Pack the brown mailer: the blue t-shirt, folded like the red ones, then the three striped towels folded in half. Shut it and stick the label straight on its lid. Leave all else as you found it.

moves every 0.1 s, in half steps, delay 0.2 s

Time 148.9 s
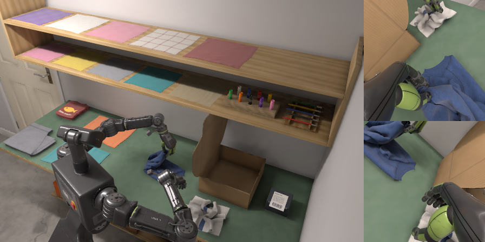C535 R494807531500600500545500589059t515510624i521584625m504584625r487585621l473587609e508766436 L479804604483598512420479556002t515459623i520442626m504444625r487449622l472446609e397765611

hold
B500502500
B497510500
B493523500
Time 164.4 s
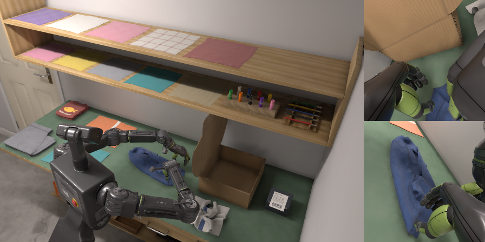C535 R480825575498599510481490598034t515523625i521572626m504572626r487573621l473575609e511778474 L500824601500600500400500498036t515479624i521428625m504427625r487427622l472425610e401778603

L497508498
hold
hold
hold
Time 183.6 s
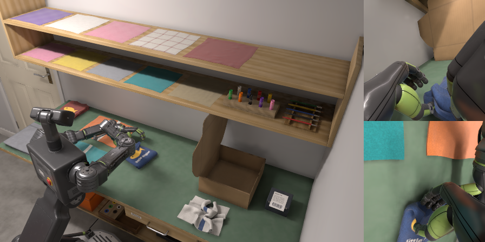C535 R408825631556570456498554584040t515519624i521574626m504574625r487575622l473577609e428768572 L429826658556570456418555484040t515481624i521425625m504426625r487425622l472424609e321806636

R479480504513500514500 L478472522509500512500
R480474503515500518500 L481466517515500515500
R485472498516502520500 L491466509515500518500
R493472492515502522500 L498466499515500518500
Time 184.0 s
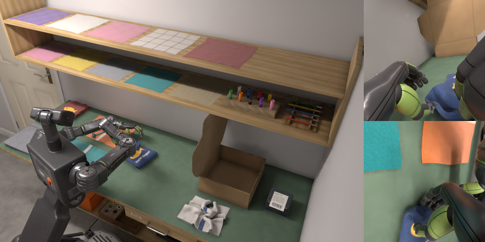C535 R404821633549578462493547588040t515519624i521574626m504574625r487575622l473577609e431768570 L425821663550577461414549487040t515481624i521425625m504426625r487425622l472424609e317800641

R502472485518500521500e548496472 L503468495514500519500
R509472480518500521500e557486463 L507470492516500520500
R515472474516500520500 L509468491517502519500
R520472468515500522500 L511470488515502518500
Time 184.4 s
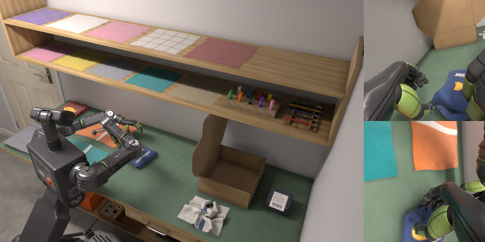C535 R403816631535589473487533593040t515519624i521574626m504574625r487575622l473577609e441766564 L425815663538588470408537492040t515481624i521425625m504426625r487425622l472424609e318791646

R528472463517500523500 L515472485515500518500
R537472454516500520500 L520474484515500518500
R543472448516500520500 L524476481515500518500
R544476449514500519500 L525480480514500517500
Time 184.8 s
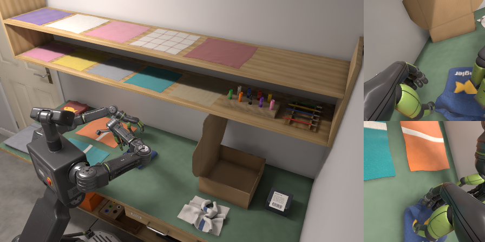C535 R409810624521597485483519597040t515519624i521574626m504574625r487575622l473577609e455768551 L428810662525595480403525496040t515481624i521425625m504426625r487425622l472424609e323783648

R541480454512500516500 L525482480512500516500
R533484466508502511500 L520488484508500511500
R522490478505502507500 L512492491506500506500
R509494489503500504500 L505496496
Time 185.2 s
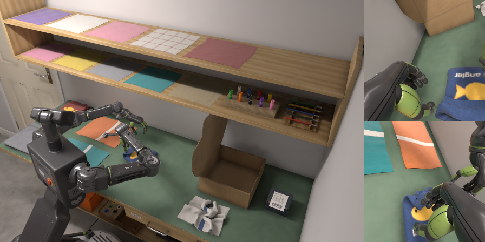C535 R417806615509599494481508598040t515519624i521574626m504574625r487575622l473577609e465771535 L433807658515598488401514497040t515481624i521425625m504426625r487425622l472424609e330778649

hold
hold
hold
hold
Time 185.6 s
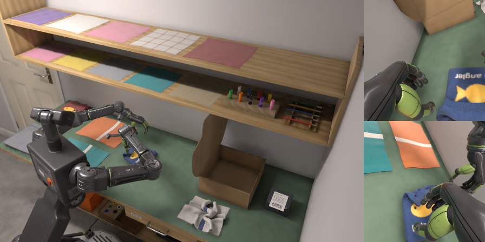C535 R418805614507600495481506598040t515519624i521574626m504574625r487575622l473577609e466772533 L433807658514598489401513497040t515481624i521425625m504426625r487425622l472424609e331777649

hold
B498502495
B492506482
B484513464
B477519449
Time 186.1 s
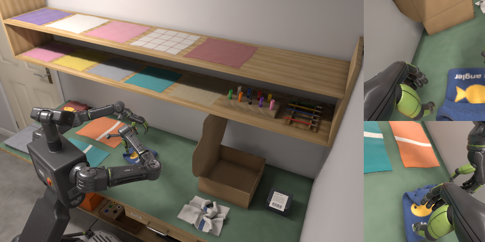C535 R419806613507600495484506598040t515519624i521574626m504574625r487575622l473577609e464772530 L435807656513598489401513499040t515481624i521425625m504426625r487425622l472424609e332777649

B474522441
B474522441
B477520448
B483515460
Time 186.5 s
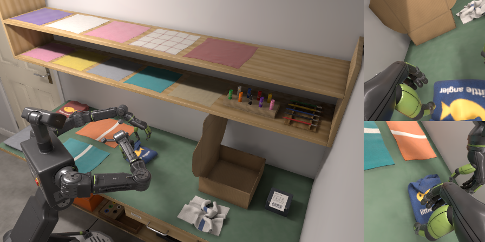C535 R417805598506600494500506600040t515519624i521574626m504574625r487575622l473577609e449772509 L440806638512598487402514516040t515481624i521425625m504426625r487425622l472424609e338777648

B491507479
hold
R505500496
hold
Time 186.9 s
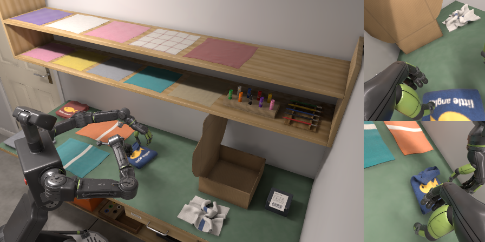C535 R416805592506600493508506600040t515519624i521574626m504574625r487575622l473577609e441772501 L442807631511598486404514523040t515481624i521425625m504426625r487425622l472424609e342777647

hold
hold
hold
hold
